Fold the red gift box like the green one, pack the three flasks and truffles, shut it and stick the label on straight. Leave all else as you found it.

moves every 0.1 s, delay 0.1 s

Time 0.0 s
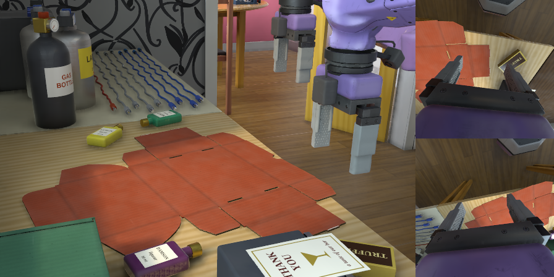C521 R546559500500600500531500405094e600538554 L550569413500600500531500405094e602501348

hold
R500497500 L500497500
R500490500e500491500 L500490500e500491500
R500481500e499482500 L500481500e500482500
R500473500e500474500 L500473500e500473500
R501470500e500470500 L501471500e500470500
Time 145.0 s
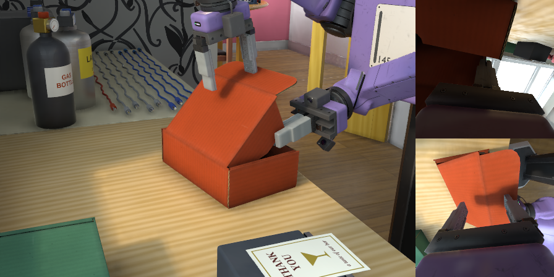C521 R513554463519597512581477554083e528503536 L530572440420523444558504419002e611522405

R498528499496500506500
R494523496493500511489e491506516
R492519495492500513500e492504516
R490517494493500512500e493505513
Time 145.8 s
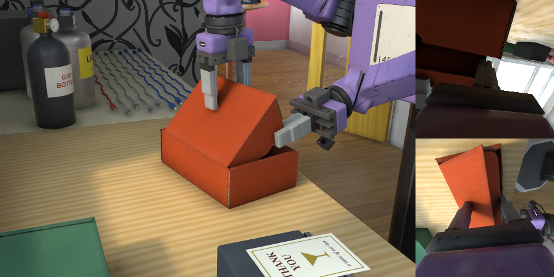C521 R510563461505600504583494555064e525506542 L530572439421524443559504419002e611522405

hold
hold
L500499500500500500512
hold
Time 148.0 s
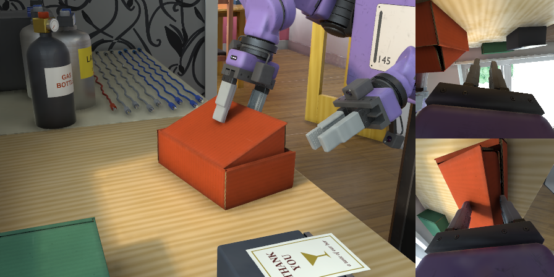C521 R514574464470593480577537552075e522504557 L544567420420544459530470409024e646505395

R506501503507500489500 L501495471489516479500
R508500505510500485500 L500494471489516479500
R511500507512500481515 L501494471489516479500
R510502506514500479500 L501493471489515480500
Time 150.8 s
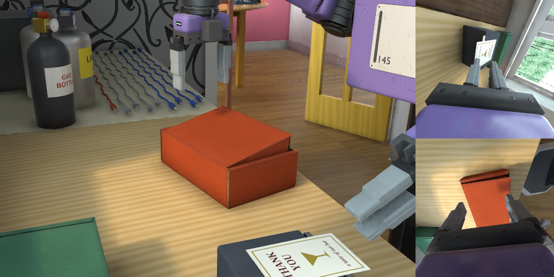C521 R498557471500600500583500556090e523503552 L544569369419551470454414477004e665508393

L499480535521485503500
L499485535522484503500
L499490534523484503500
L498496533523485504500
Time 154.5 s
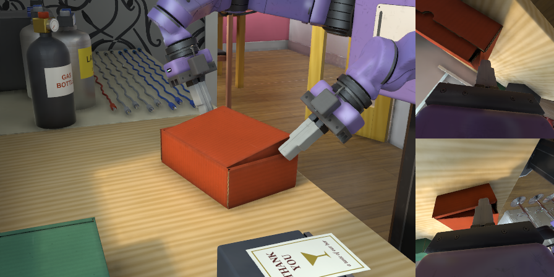C521 R502578488536591479578483560000e517521575 L534578435428569490550541424000e636506396

R504496493499500498500
R503494494497500497500
R501490494495499494500
R500486494493498492500
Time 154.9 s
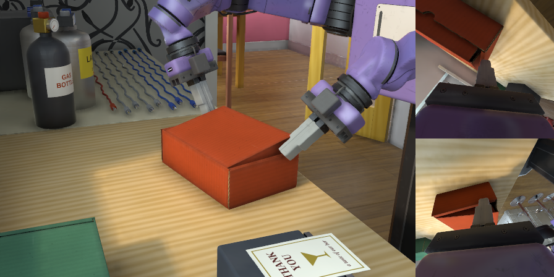C521 R502577487538590478578482560000e517521574 L534578435429569490550541424000e637506396

R498481494493497490500
R496478493494497490500
R493476494497497491500
R490475494500497492500
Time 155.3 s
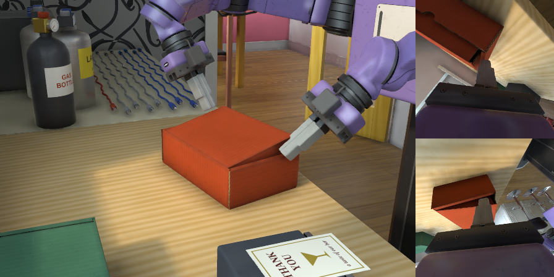C521 R502570485548584473574478564000e517521572 L534578435429569490550541424000e637506396

R489475493502497494500
R487477493502497495500
R486484501502497497500
R485491511501498498500
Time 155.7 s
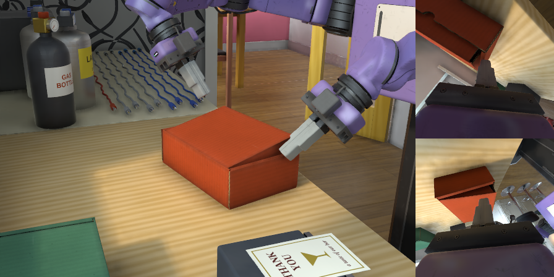C521 R499564483553581476571473565000e517519565 L534578435429569490550541424000e636506396

R488497513
hold
hold
hold
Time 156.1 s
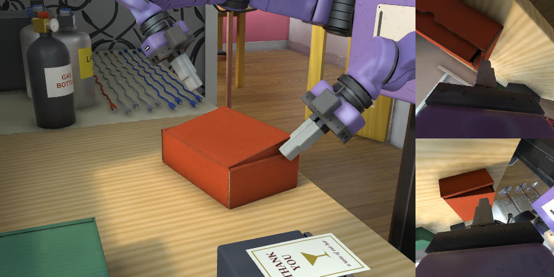C521 R495562486554581477569472566000e517519565 L534578435429569490550541424000e636506396

hold
hold
hold
R509499487500503507540e500500506
R519498473499506515540e502492510
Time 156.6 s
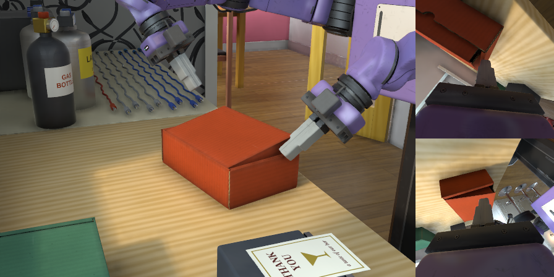C521 R495562486553581477570473566012e517519565 L534578435429569490550541424000e636506396

R528496461498508521540e503488510
R532495456498508524540e504483503
R534497453498508524532
R537500451498508523500
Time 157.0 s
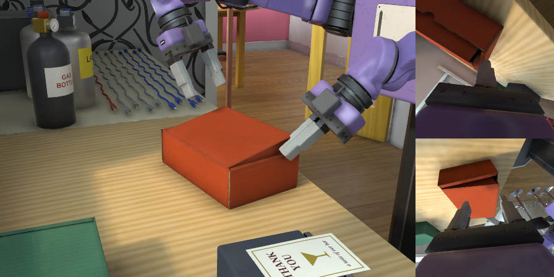C521 R505561474531591473580490560084e518514567 L534578435429569490550541424000e636506396

R541503449497508522500
R545507448497508521500e508478470
R547509447498507521500e511477462
R545512449498507519500e513479456
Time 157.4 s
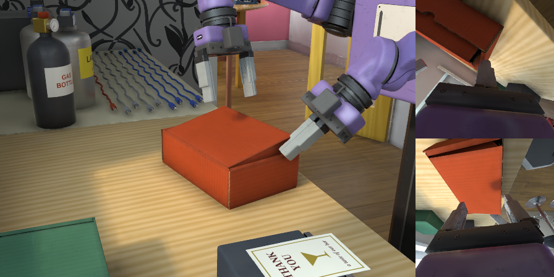C521 R516562460510595469584509554084e520508559 L534578435429569490550541424000e636506396

R533520461498505514500e510488463 L499506500
R518530476e504500475 L499507500
R505532489e499508487 L499509500
R498529496e497511493 L499510500
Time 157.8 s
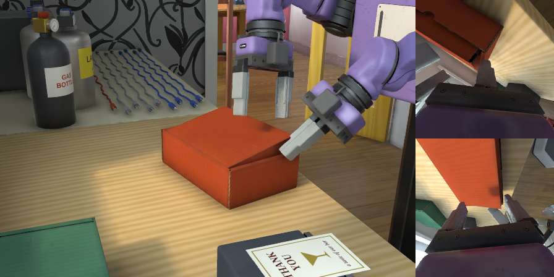C521 R526568449494594468584522549084e523505549 L534578435428569490550541424000e636506396

R496519498
hold
L500510500
hold
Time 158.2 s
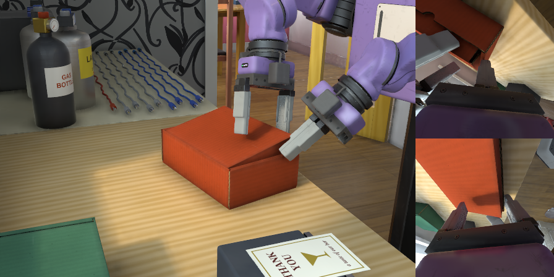C521 R526574448494594467584522549084e522507548 L534578435428569490550541424000e636507396

hold
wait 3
R498501498
hold
hold
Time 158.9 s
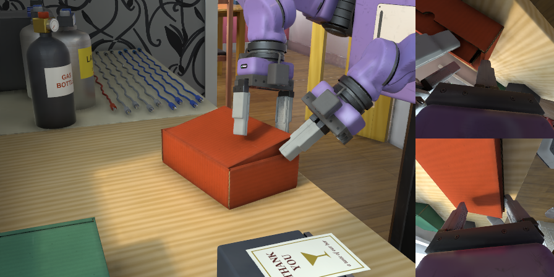C521 R525574448494594467584522549084e522508548 L534578435428568490550542424000e636507396

R498501499
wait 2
R494501497
R491501494
R490500494
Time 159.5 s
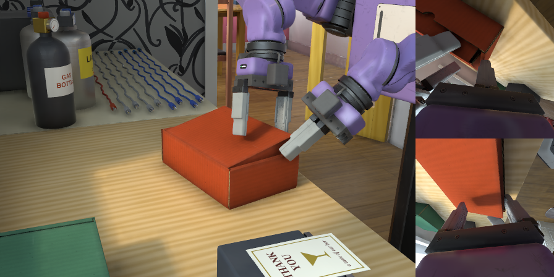C521 R524574448494594467584522549084e522508548 L534578435428568490550542424000e636507396

R492498494
R493496495501500499500
R494492496502499498500
R494487495502499497500
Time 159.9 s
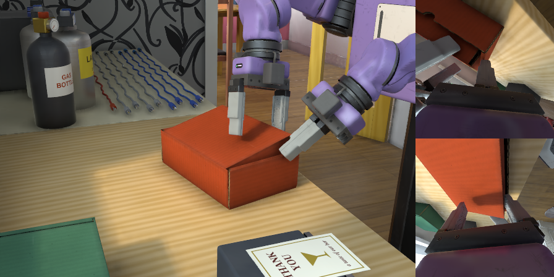C521 R523573447495595468584521549085e522508546 L534578435428568490550541424000e636507396

R493483495503499496500
R494486495
hold
hold
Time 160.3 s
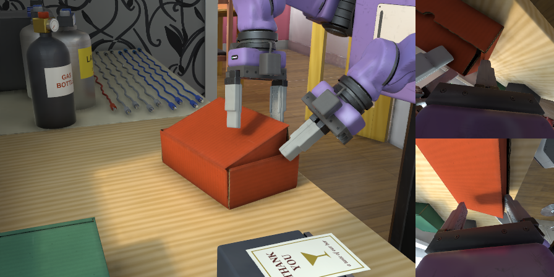C521 R522568446499596471585516551085e523507545 L534578435428568490550541424000e636507396

R497500498499500500500
R497501498
hold
R497501497
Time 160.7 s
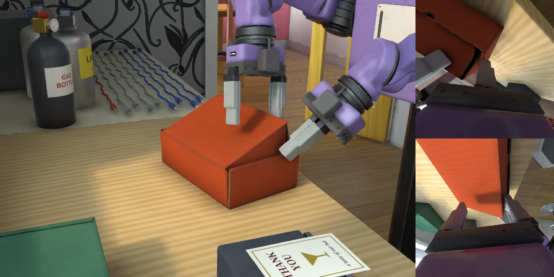C521 R522567446500596471585515551085e523507545 L534578435428568490550541424000e636507396

R494494496501499498500
R492486494502499496500
R489480491504498495500
R486478490504498494500e505502482
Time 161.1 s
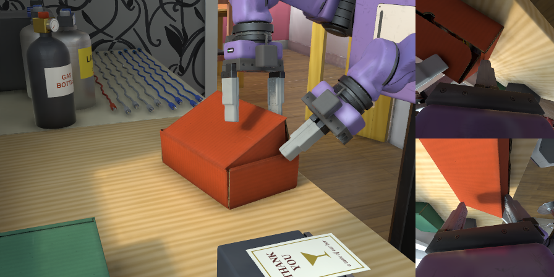C521 R521563445505596474585510552085e524506543 L534578435428568490550541424000e636507396

R485479489504498494500e506504480
R485481489503498494500
R491485493502499496500
R497487498
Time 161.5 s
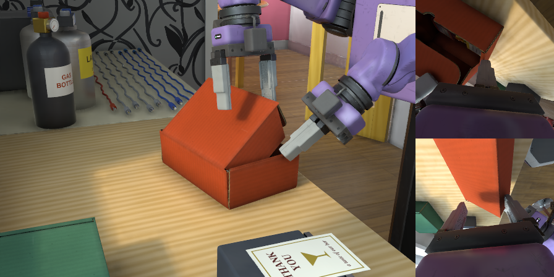C521 R518557442511597478584503554085e526507537 L534578435428568490550541424000e636507396

R502483501
R504476505500500501500 L500508500
R505471519503500501500 L500499499
R507470535506500502500 L502490499499501498500
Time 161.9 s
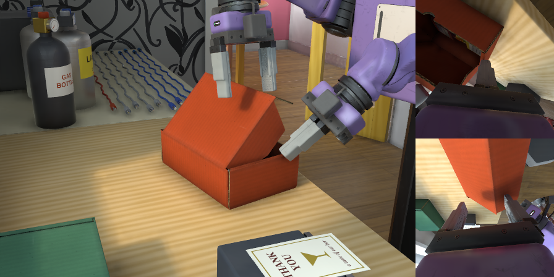C521 R519551444511597479584503554084e527504538 L534578435428569490550541424000e637507396

R508470549508500503500 L505486500494500500500
R508472557509499504478e500477541 L510484502487498504500
R502478561508500508500e500481546 L514486505482497507500
R493487563507500512500e499486551 L515488506479497509500
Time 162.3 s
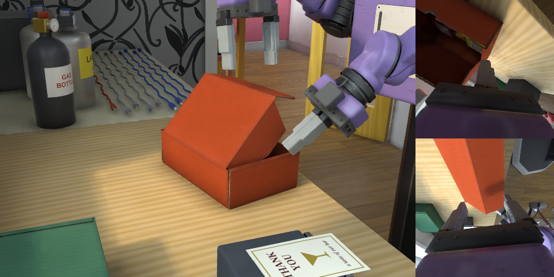C521 R521542459506599486584502555062e527497550 L536574435427566483550535421000e637504397

R485494564506501515500e500490555 L513490506478497510500
R483497561505501515500 L510491507478497510522
R487498546503500512500 L506493508478497510500
R493499527502500507500 L501495509478497510500
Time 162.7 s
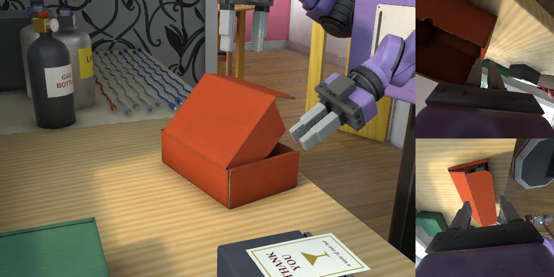C521 R516540478491599491583512554062e527494566 L540571437422553467550521416022e632502400

L497497510478497509500
L495498510478497509500
L495499511478497509500e457509523
L496498511479497509500e461518518
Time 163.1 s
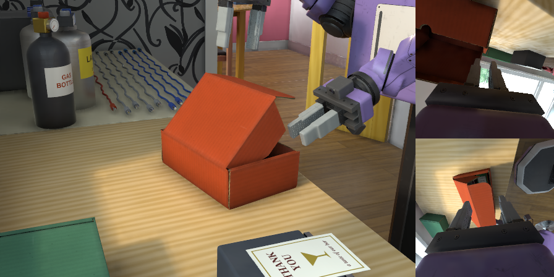C521 R515540480489599492583514555062e528494568 L539570440419534453551504414022e619502407

L497498509485498507500e473518511
L498498505491499505500
hold
hold
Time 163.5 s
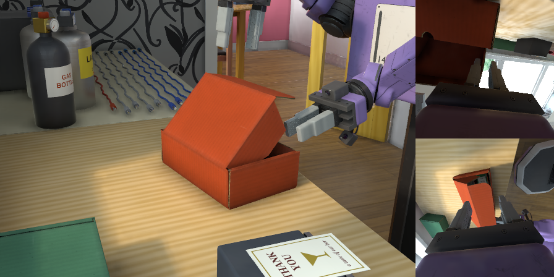C521 R515540480489599492583514554062e528494568 L538570442418524448553497415022e612506410

hold
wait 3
R501500501
hold
hold
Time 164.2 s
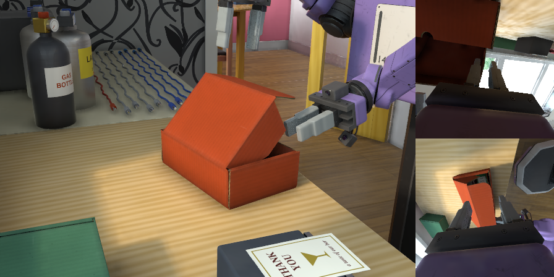C521 R516540481489599492583514555062e528494568 L538570442418524448553497415022e612506410

hold
hold
L490504493
L480507487
L474509483
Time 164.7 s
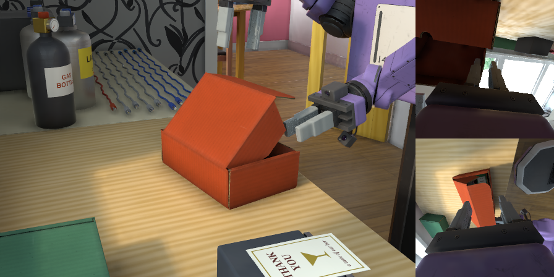C521 R516540481489599492583514554062e528494568 L536571441418524448553497415022e612507410

R500500500 L475508485
L483505490501500500500
hold
L497501498
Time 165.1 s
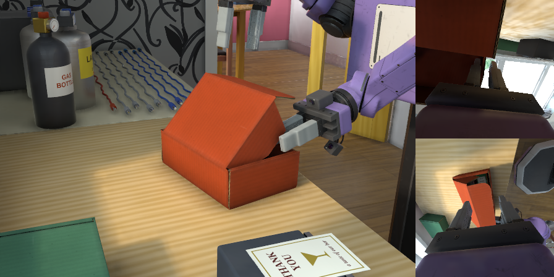C521 R516540481489599492583514554062e528494568 L530573437418524448553498415022e611507410

L499500499500500500478
hold
hold
hold
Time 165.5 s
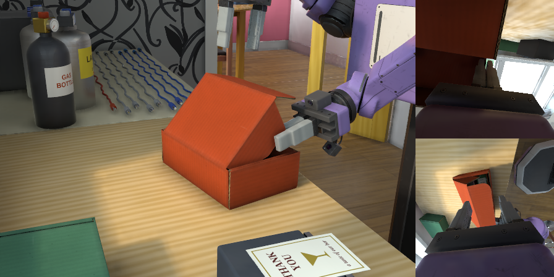C521 R516540481489599492583514554062e528494568 L529573436418524448553498415006e611507410

L500499500501499499500
L498494499505498494500
L495488499510496489500
L493484497513497484500
L492481496514499481500
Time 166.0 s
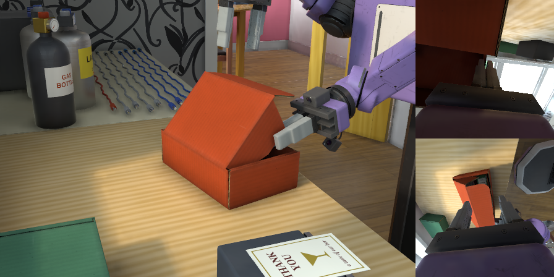C521 R516540481489599492583514554062e528494568 L528570436422536448555499417006e614504410

L492480494513502480500
L492480494512503481500
L494484496508503486500
hold
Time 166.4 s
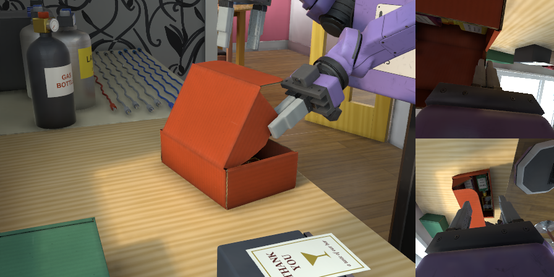C521 R516540481489599492583514554062e528494568 L526565434430556455554499416006e621498408

hold
hold
L500499500500500501500
hold
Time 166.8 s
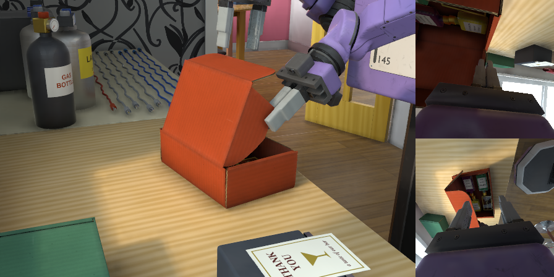C521 R516540481489599492583514554062e528494568 L526564434433560457553499415006e622497408

hold
hold
hold
L498496496502505495500
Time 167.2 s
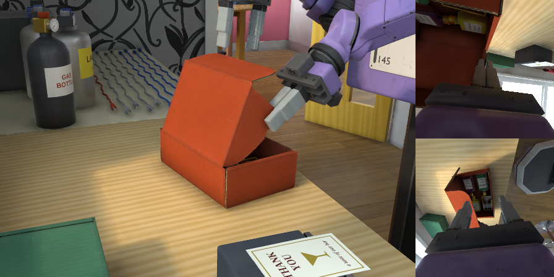C521 R516540481489599492583514554062e528494568 L526564434432560458552499415006e622497408

L496493492503511490500e515506487
L494490487505516486500
R500503499 L493489486505518485500
R497521495501501499500 L492489485506518486500
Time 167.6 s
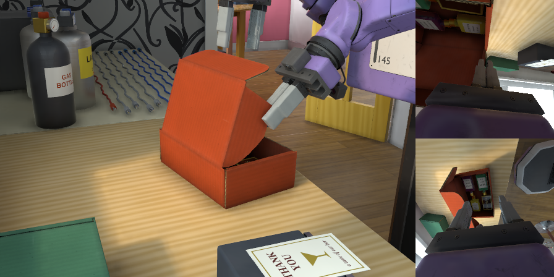C521 R516540481489599492583514554062e528494569 L524562431436570469541497409006e626499404

R492541490502501497500 L492490485506519486500
R488559486503501496500e486524480 L491490485507519487500
R485566483504501494500e484530475 L491491485507520487500
R482567482505501493500e484534471 L491492485508520488500
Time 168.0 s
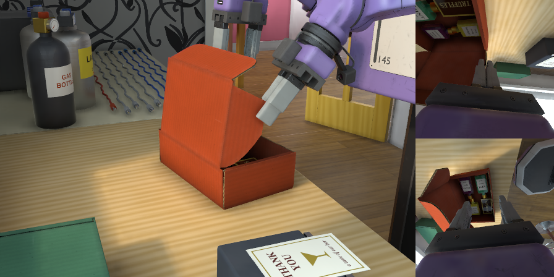C521 R512557476493600496584508554062e524499564 L522559426445582489519499402006e629502401

R479563483505500492500 L491492485509519487500
R483547488504500493500 L489492485510517486500
L488493486511514486500
L491494491509509490500
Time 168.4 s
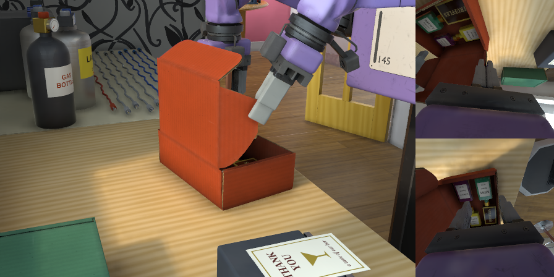C521 R507571473500600500584500554062e521507555 L518557421458590507501508400006e625507401

L495496495506505494500
hold
hold
hold
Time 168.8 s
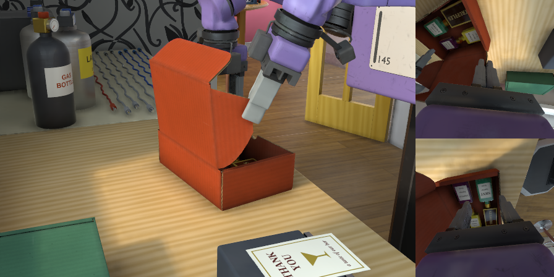C521 R507572472500600500584500554062e521508555 L517556420461592511499512401006e622508402

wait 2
R500500500
R502501489498500501496
R506504470493500502500
R510507451489500503500
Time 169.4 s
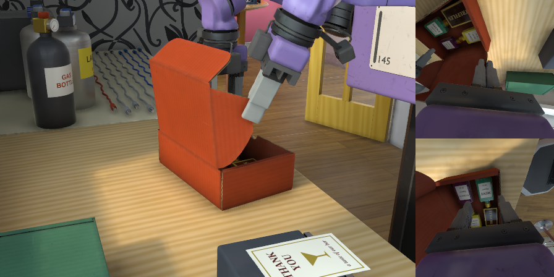C521 R508572470500600498584501554058e521508554 L517556421461592511499512401006e622508402

R513509439486500504500e503510469
R511513436485500504500e503515466
R508519436486500504500e504520464
R502528443488500503500 L500499501
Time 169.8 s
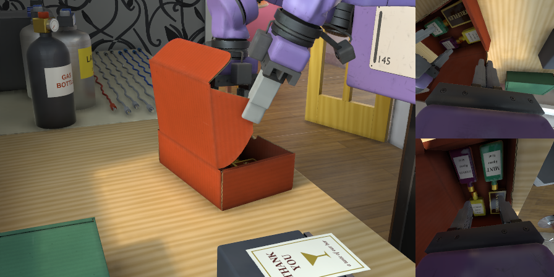C521 R511576449496598483584513553058e522512543 L517556420461592511499512401006e622508402

R496537451491500502500
R493541465493500501500
R494538479496500501500
R497530490
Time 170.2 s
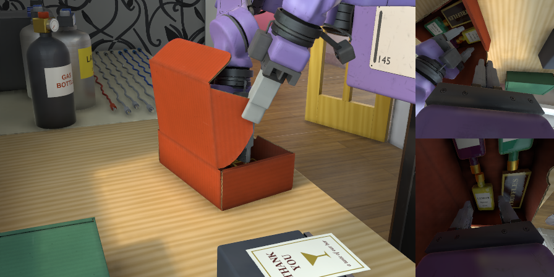C521 R509587439495597477584517552058e523519534 L517556420461591511499512401006e622508402

R499522497
R500514499
hold
hold
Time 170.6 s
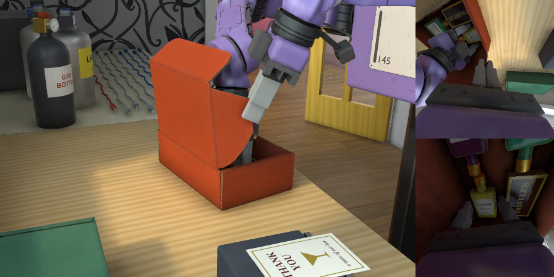C521 R509592438494597476584518552058e524522533 L517556421461591511499512401006e622508402

hold
R500500501
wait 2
R500500500500500500497
hold
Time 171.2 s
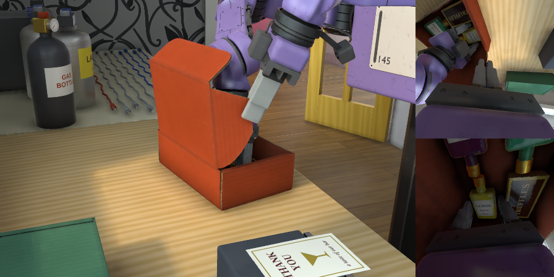C521 R509593438494597476584518552055e523522533 L517556421461591511499512401006e622508402

R500500500500500500497
hold
R500500500500500500497
Re499504502
